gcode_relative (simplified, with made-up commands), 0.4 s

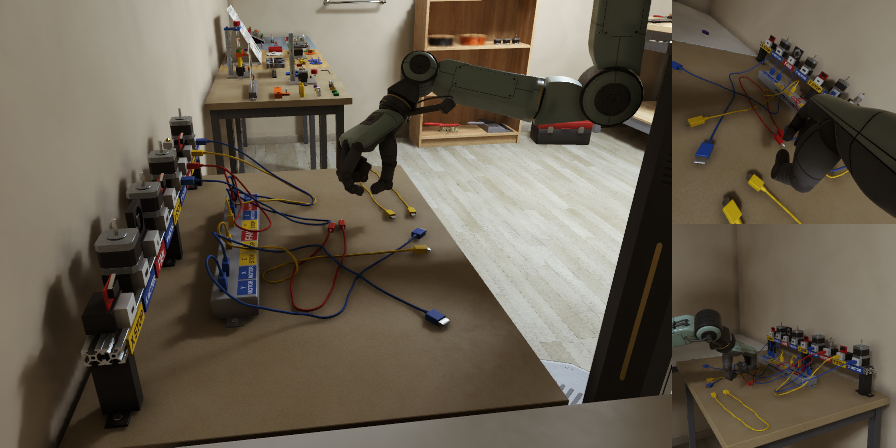R 335 315 50, -11 21 -97, 25 95 18, 8, tips 22 37 129, 23 76 131, 8 53 89, -13 48 80. Base. Camera -262 1023 434, 62 -65 -43, -73 -69 -1

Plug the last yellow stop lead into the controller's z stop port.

G91 G1 X5.7 Y-47.2 Z-20.6 A-5.1 B12.1 C-9.9 S8.0
